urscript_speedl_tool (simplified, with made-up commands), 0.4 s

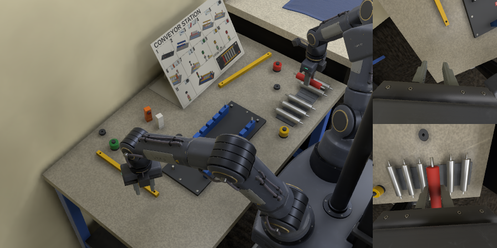R 433 1338 1309, 0 100 1, 64 0 77, 24. L -166 1231 764, 0 100 0, 96 0 27, 34. Base. Camera 1447, -3 77 64, 100 3 0

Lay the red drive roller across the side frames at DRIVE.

right: speedl(in_tool([0.058, -0.211, -0.038, 0.00, 0.00, 0.00]), a=5)
right: rq_move(254)
left: speedl(in_tool([0.000, -0.001, 0.000, 0.00, 0.00, 0.00]), a=5)
left: rq_move(177)
set_base([0.000, 0.000, 0.000])
